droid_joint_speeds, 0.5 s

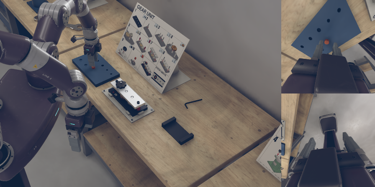R joints -36 -5 27 119 0 39 35, 284 -25 337, 0 0 -100, 0 -100 0, 94. L joints 91 62 26 59 0 33 -93, 51 665 69, 0 -1 -100, -3 -100 1, 34. Torso joints 885. Base. Camera 659 -737 1256, -18 71 -68, 97 25 0

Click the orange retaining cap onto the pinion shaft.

[0.00, 0.00, 0.00, 0.00, 0.00, 0.00, 0.00, 0.00, 0.02, 0.07, -0.02, -0.06, 0.02, 0.01, -0.01, 0.64, 0.000, 0.000, 0.000, 0.000]
